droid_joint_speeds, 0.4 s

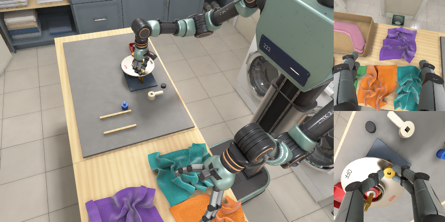R joints 11 40 92 40 -102 -34, 463 -457 115, 0 0 -100, 82 57 0, 15, tips 0 -19 145, 12 14 146, -12 13 146. L joints 24 0 113 0 -102 90, 603 238 279, 58 0 -82, 0 -100 0, 126, tips 0 75 145, 12 -74 147, -12 -74 147. Torso joints 792. Base. Camera 810 391 933, -33 -53 -78, -89 44 7

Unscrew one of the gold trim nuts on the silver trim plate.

[0.00, 0.01, 0.00, 0.02, 0.00, -2.01, 1.00, 0.000, 0.000, 0.000, 0.000, 0.000, 0.000, 0.000, 0.000, 0.000, 0.00, 0.00, 0.01, 0.00, 0.00, 0.00, 0.00, 0.000, 0.000, 0.000, 0.000, 0.000, 0.000, 0.000, 0.000, 0.000, 0.000, 0.000, 0.000, 0.000]
